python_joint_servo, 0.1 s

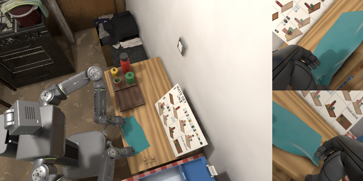R joints 97 42 -124 123 -146 59 -83, 477 -122 55, 1 0 -100, 99 13 1, 40, tips 13 13 104, 17 65 105, 4 66 105, -10 66 102, -23 67 92. L joints 99 26 -126 125 39 -73 118, 442 69 56, 1 1 -100, -100 -3 -1, 45, tips 12 -11 104, 17 -68 105, 4 -68 105, -11 -69 102, -23 -70 92. Torso joints 679. Base. Camera 564 -289 1300, 3 44 -90, 99 -14 -4
right.servo_j([1.691, 0.730, -2.169, 2.138, -2.547, 1.034, -1.457])
right.gripper.move(0.040)
right.move_thumb(0.013, 0.013, 0.104)
right.move_index(0.017, 0.065, 0.105)
right.move_middle(0.004, 0.066, 0.105)
right.move_ring(-0.010, 0.066, 0.102)
right.move_little(-0.023, 0.067, 0.092)
left.servo_j([1.733, 0.459, -2.205, 2.188, 0.677, -1.268, 2.059])
left.gripper.move(0.045)
left.move_thumb(0.012, -0.011, 0.104)
left.move_index(0.017, -0.068, 0.105)
left.move_middle(0.004, -0.068, 0.105)
left.move_ring(-0.011, -0.069, 0.102)
left.move_little(-0.023, -0.070, 0.092)
torso.move(0.679)
base.move(0.000, 0.000, 0.000)

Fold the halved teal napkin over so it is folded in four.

right.servo_j([1.660, 0.756, -2.177, 2.290, -2.626, 1.154, -1.371])
right.gripper.move(0.041)
right.move_index(0.018, 0.065, 0.105)
right.move_middle(0.003, 0.067, 0.105)
right.move_ring(-0.011, 0.065, 0.103)
left.servo_j([1.802, 0.500, -2.211, 2.165, 0.690, -1.090, 1.851])
left.gripper.move(0.049)
left.move_thumb(0.012, -0.008, 0.104)
left.move_index(0.017, -0.071, 0.105)
left.move_middle(0.004, -0.071, 0.105)
left.move_ring(-0.011, -0.072, 0.102)
left.move_little(-0.023, -0.073, 0.092)
